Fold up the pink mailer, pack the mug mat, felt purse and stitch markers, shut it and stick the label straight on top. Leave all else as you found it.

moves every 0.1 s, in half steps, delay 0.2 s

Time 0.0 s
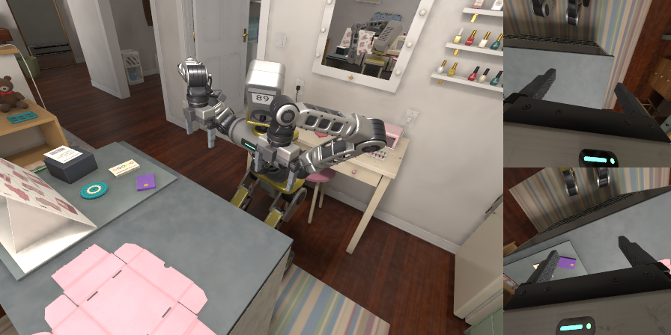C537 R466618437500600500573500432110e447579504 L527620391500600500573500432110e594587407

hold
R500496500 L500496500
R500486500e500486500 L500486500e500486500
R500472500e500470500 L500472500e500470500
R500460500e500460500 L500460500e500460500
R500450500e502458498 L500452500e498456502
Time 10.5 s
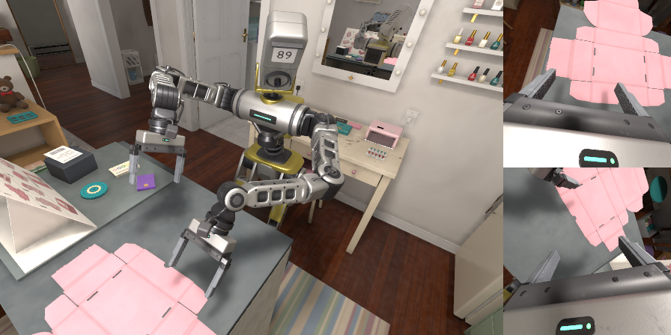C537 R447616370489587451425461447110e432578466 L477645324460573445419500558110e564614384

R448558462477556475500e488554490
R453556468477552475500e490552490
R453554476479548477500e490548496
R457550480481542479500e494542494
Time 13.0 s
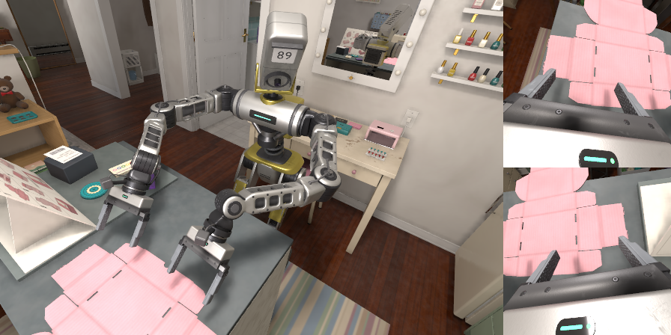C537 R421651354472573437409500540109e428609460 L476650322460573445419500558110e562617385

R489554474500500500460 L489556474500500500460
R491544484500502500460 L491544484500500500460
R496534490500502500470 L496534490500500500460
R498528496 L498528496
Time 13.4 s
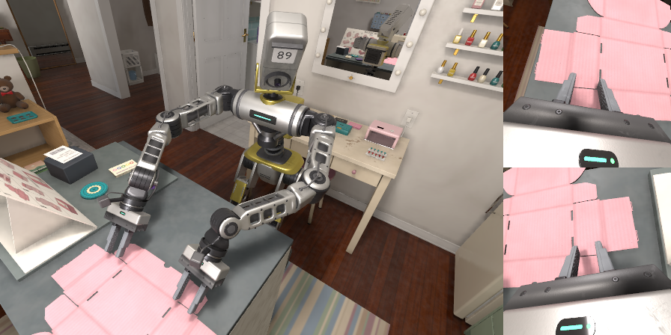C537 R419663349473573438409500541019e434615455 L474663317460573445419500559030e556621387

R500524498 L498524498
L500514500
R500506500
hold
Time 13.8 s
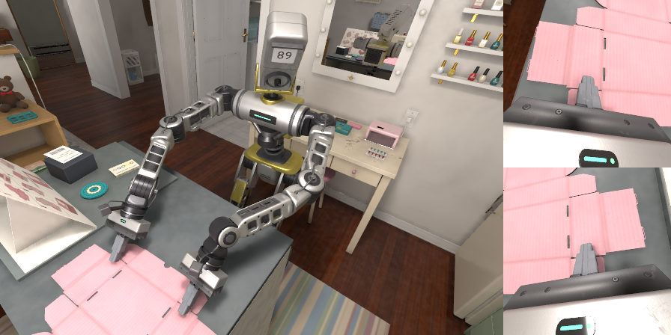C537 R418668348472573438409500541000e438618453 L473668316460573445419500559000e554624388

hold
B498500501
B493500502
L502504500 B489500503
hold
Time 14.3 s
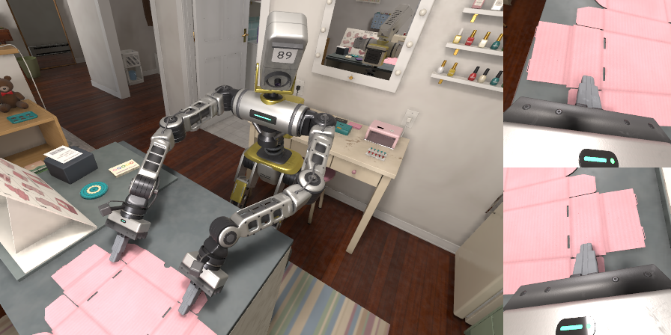C537 R418668348472573437409500541000e438619453 L474668316459573445419500559000e554624389

hold
hold
hold
hold
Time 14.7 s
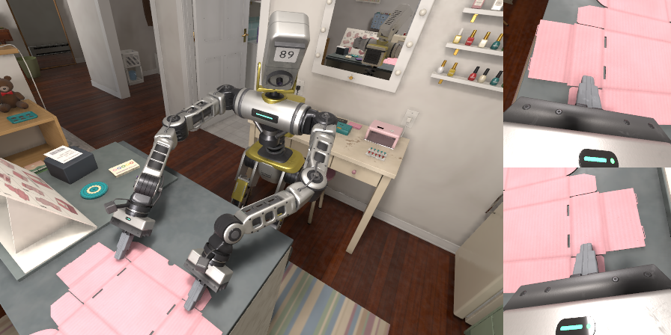C537 R421668350472573437409500541000e439619456 L476668318460573445419500558000e556624391

R502508502 L500506502
R504512508 L502510504
R513512518504500500500 L509510514502502498500
R519514529508502498500 L515512523506502496500
R530514541510502496500 L525512535508502494500
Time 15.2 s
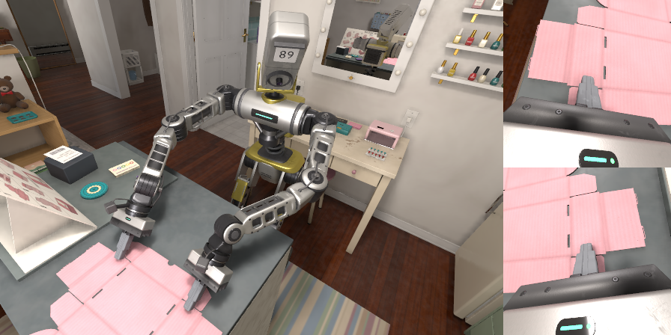C537 R421668350472572437409500541000e438619456 L476668318460573444419500559000e557624391

R538514553512504494500 L534512547510504492500
R547514566516504491500 L542512558514504489500
R553514576518504491500 L549512566516504489500
R555514580518504491500 L551512570516504489500
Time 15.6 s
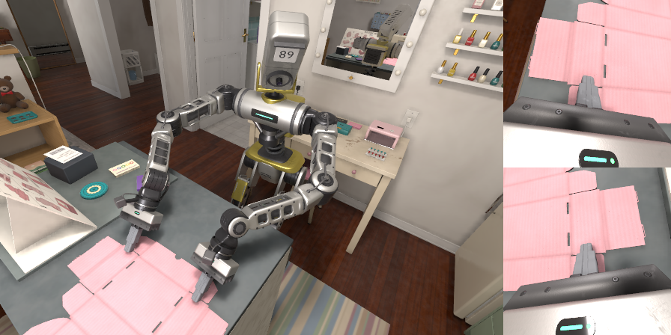C537 R426668358472575440409500542000e432617461 L481668325461576448420500560000e565624389

R555512580518504491500 L551512570516504489500
R555512580518502491500 L551512572516502487500
R555512578518502491500 L553512572516502487500
R555512578518504491500e487492517 L553512572516502487500
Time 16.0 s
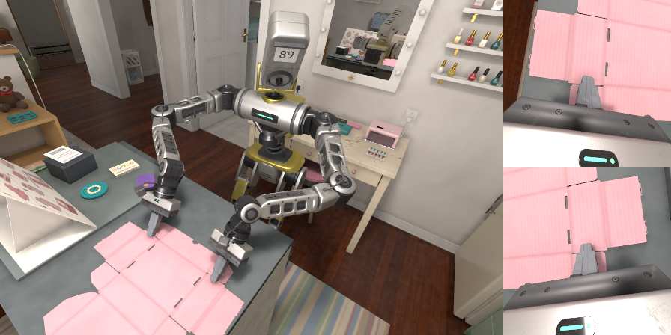C537 R437668373475582449411500545000e425615468 L491668339465583456422500563000e578624388

R555512578518504491500e489490514 L553512572514502489500
R555512580514502493500 L551512572510502494500
R553512580 L553512574508502496500
R553512580 L555512574506502496500
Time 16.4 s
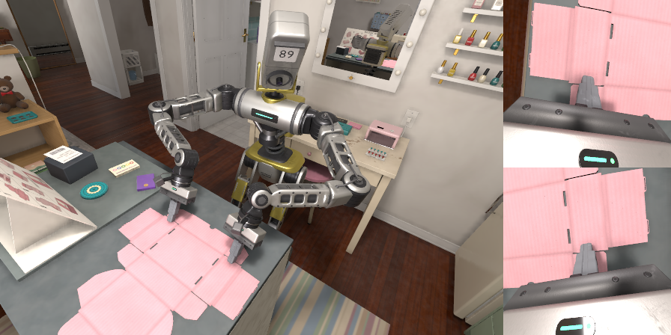C537 R449669389478588458412501547000e422613472 L502669354470588464423500564000e589623388

R555512580504502500500 L553510574
R555512580 L553510576
R553512578e500504502 L553512574
R547512570e500504500 L549512566504502498500
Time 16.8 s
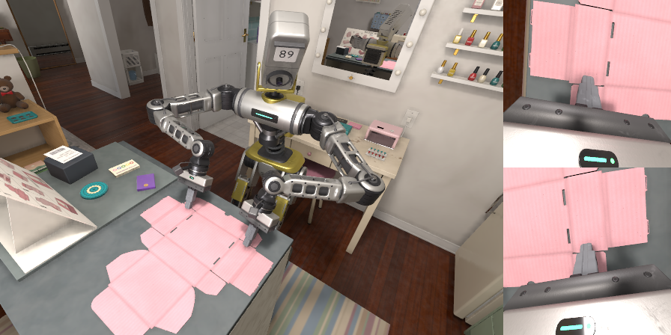C537 R460669405479589460412500547000e419613476 L512669369471589466424500565000e600623391

R540512558e502504496 L540512556e539494515
R532512547 L532512543504500498500
R523512535506500498500 L523512531
R515512523 L515512521
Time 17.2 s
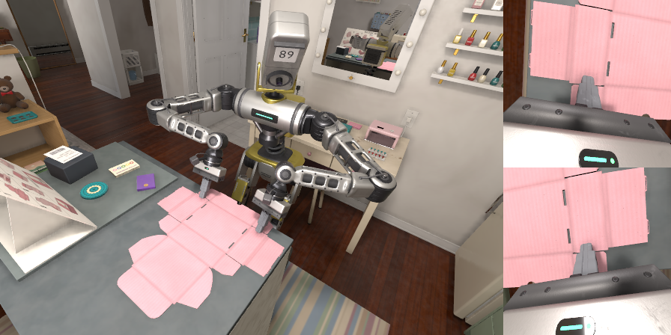C537 R470669418478589459412500548000e419613476 L522669382470589465424500566000e610622394

R509512514
L504512508
hold
hold
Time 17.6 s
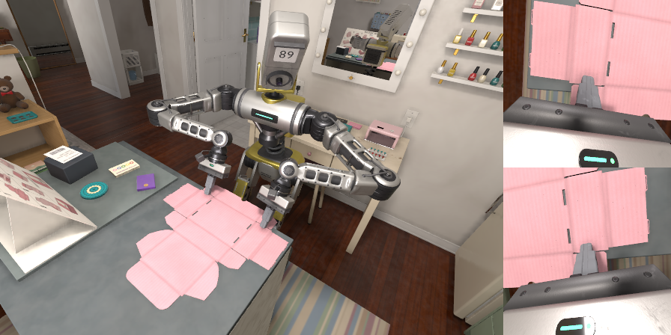C537 R473669422478589460412500548000e420614475 L525669386470589465424500565000e613622395

hold
R500488506504498496540 L502490506504502498500
R496468500502494490540 L498472510502508498500
R473460479491482468540 L477470525498526504500
R452468462482470447500 L460484548498546508500
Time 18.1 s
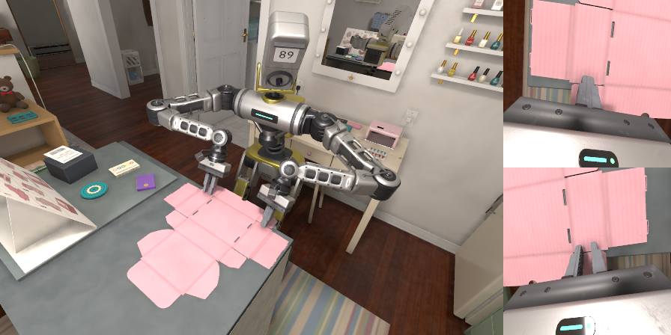C537 R473667423480590461412501547031e419613476 L525667387471590467425500566000e613621395

R440472456478466439500 L454496558498554510500
R444472458476466441500 L458500554498552510500
R448472460476468443500 L460500552498550510500
R448476460476468445500e501544536 L460500552498550510500e490502494
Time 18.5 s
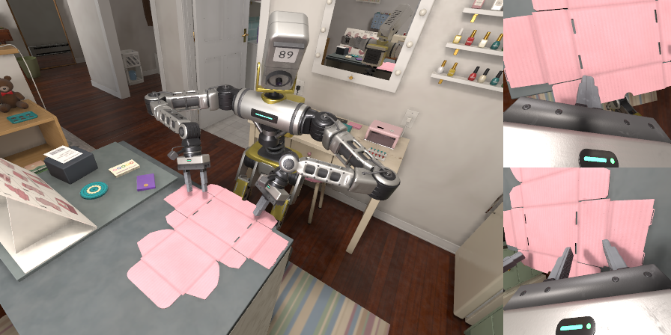C537 R463660415523584451412539526056e410615498 L517664397457587477450498587000e612621395

R448480458478468445500e512568502 L460502554496552510500e486502493
R450482460478466443500 L460502556496552510500e478508493
R457484466478468447500 L462502552498548510500e478510493
R467490471480476457500 L471502539498538508500e480508495
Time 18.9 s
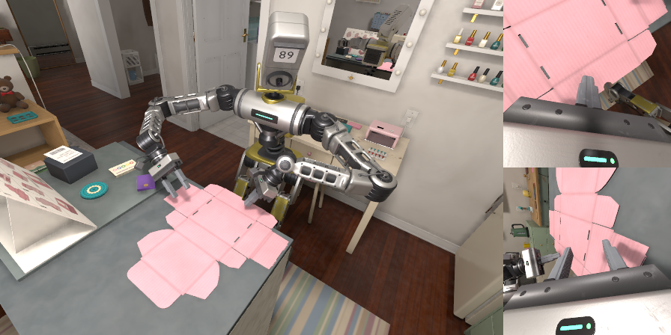C537 R452655407564557450433574499056e409624507 L509664408445583494486498599000e609622394

R475496477485482467500 L481502531498530506500e488502494
R475498479489484470500 L483502529500526504500e484506495
R473498481489484470500 L481502527500524504500e480508495
R475496481489484472500 L483502527498524504500e482506495
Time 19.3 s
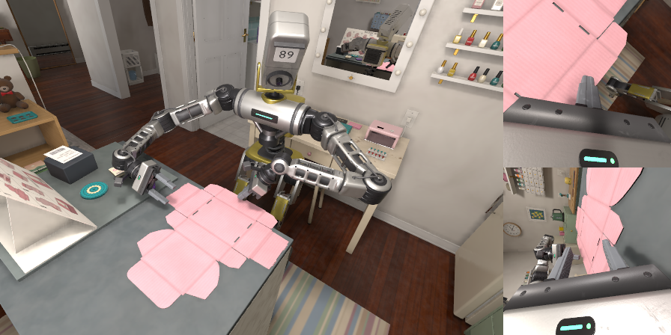C537 R445653401586528457461589478056e415634496 L503665417441580509514499599000e605624392

R483498487493488482500 L489512520498518504500
R494500494498496492500 L494522508500510502500
L498528504
L500524502
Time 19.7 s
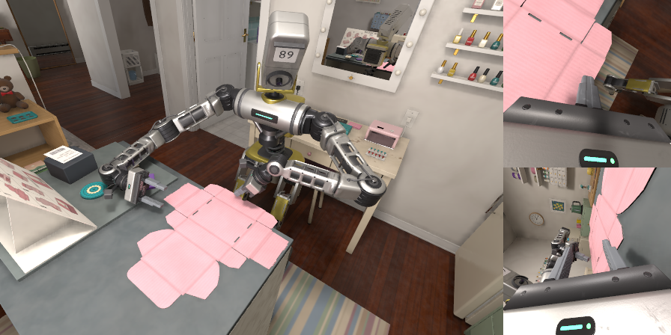C537 R441652398593510465479593469056e422636481 L500666422441579517528500596000e601625392

L500522502
L502522500
L502518500
L500512498
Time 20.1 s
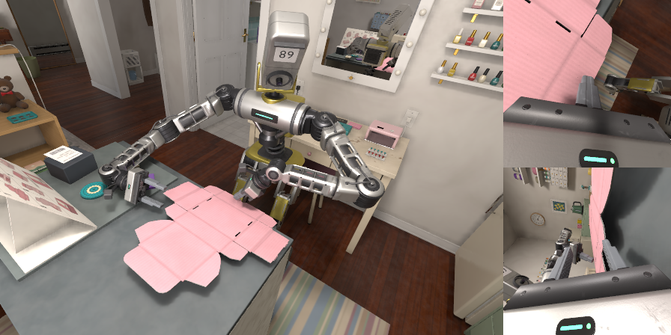C537 R441652398593510465479593469056e422637480 L500671422441579518529500596000e601628392

hold
hold
L500502500
hold
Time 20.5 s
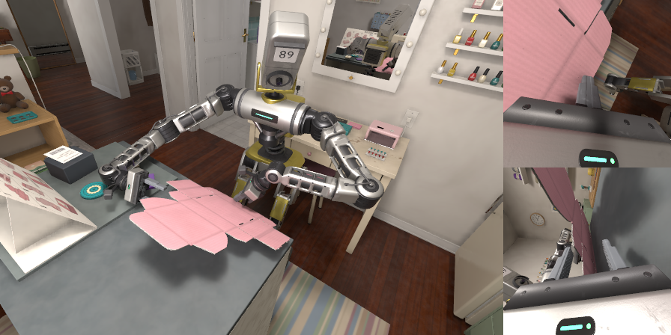C537 R441653398593510465479593469056e422637480 L500673422441579518529500596000e602629392

hold
hold
R522478495490500508500
R544460488480500513500
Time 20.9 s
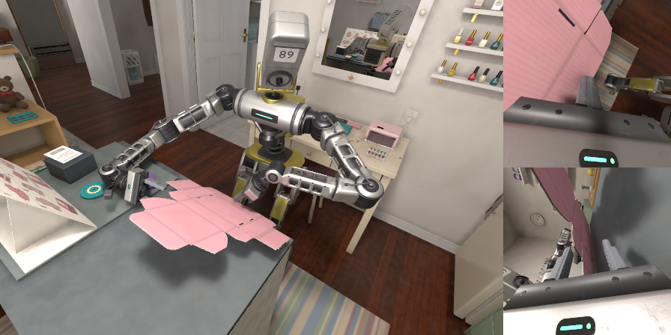C537 R441653398593510465479593469056e422637480 L500673422441579518529500596000e602629392

R551464480482500511500
R547480472490500506500
R545490466
R547494464
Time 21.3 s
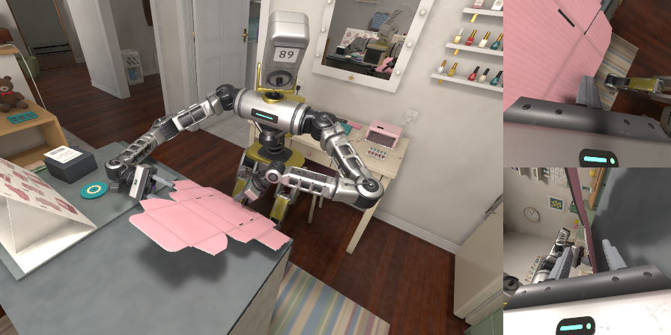C537 R449646395592513464472587460056e421636483 L500673422441579518529500596000e602629392

R545498462
R541498464
R525500477
hold
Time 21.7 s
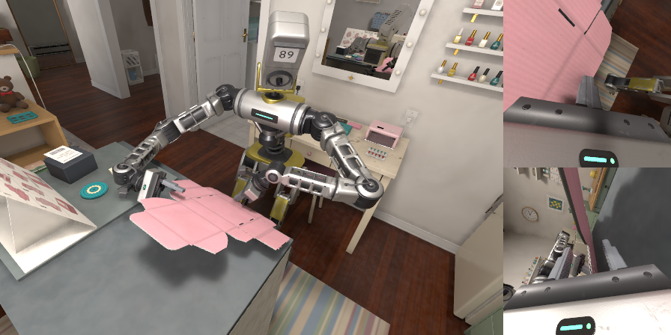C537 R459645387592513464472587459056e424636478 L500673422441579518529500596000e602629392

R500500500
hold
hold
R498500500500500500460
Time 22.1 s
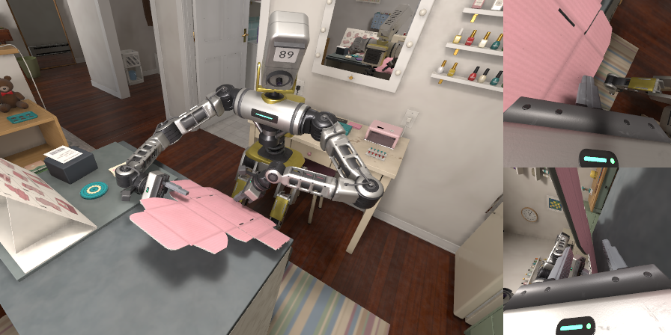C537 R461645385592513464472587459056e426636476 L500673422441579518529500596000e602629393

R500500500500500500460
R500500500500500500460
R500500500500500500481
hold
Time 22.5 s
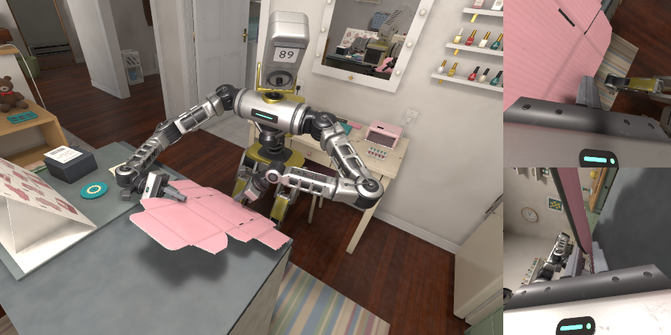C537 R461645385592513464472587459010e425636476 L500673422441579518529500596000e602629393

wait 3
L502500502
L513492524
R500502500496500502500 L522486543498502502500
R498510498480500513500 L514490540488510512500
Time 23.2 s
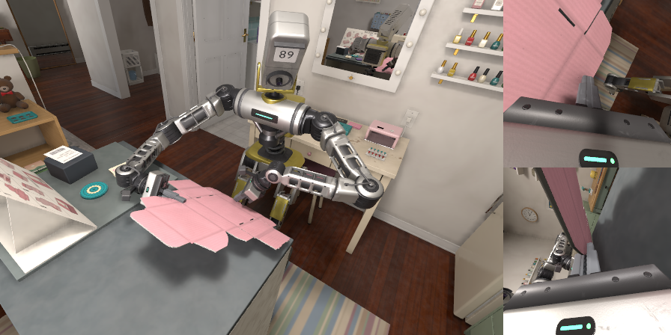C537 R461645385592513464472587459003e425637476 L500673422441579518529500596000e602629393

R496522496463500525500 L501500522481518521500
R498532496453500532500 L494508510475524527500
R500536500451500534500 L492510506473526529500
R504534506449500536500 L492512506473526529500e523508513
